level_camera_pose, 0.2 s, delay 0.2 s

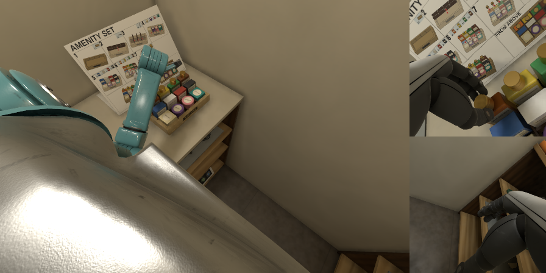R 313 737 -195, 0 100 0, 93 0 36, 96, tips 15 -12 123, 21 106 124, 4 106 125. L -210 498 500, 0 100 -1, 77 -1 -64, 21, tips 15 -28 125, 24 -64 126, 6 -64 126. Base. Head 40 58. Camera 1472, 0 85 53, 100 0 0
R578684201500600500593500536096t500500500i500500500m500500500 L447624375500600499577499436021t500500500i500500500m500500500 B500500500 E500500

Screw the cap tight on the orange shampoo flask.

L447625375500600498500498400002t502473490i498510496m499512495 E499500
